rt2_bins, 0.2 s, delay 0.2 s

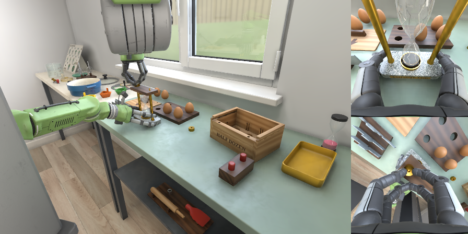R 549 67 181, 1 0 -100, 19 -98 0, 9, tips 19 -12 144, 18 13 145, -18 5 142, -18 -6 142. L 532 40 30, 77 -47 -42, -52 -85 0, 102, tips 18 63 149, 18 -55 151, -18 -73 146, -18 79 144. Base. Camera -190 -322 390, 87 25 -43, 26 -96 -4

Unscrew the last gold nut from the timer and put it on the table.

0 129 126 128 127 129 155 255 128 123 131 128 135 134 128 136 134 128 122 133 128 128 128 128 128 128 79 128 128 128 128 127 128 128 127 127 128 128 128 128 128 128
